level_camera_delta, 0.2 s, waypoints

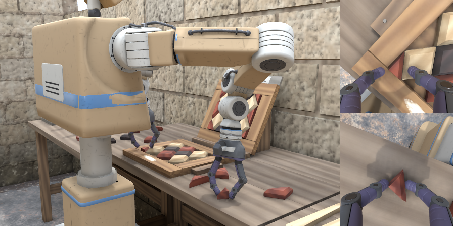R 150 390 939, -10 98 -14, -81 0 59, 26, tips 0 -21 146, 0 21 147. L -103 359 1343, 3 98 17, 99 0 -15, 39, tips 0 28 146, 0 -28 147. Base. Camera 487, 0 17 98, 100 1 0

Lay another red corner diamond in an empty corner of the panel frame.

R500497500500500500485t500502499i500496499 L500500500500500500505t500504500i500500500 B500500500
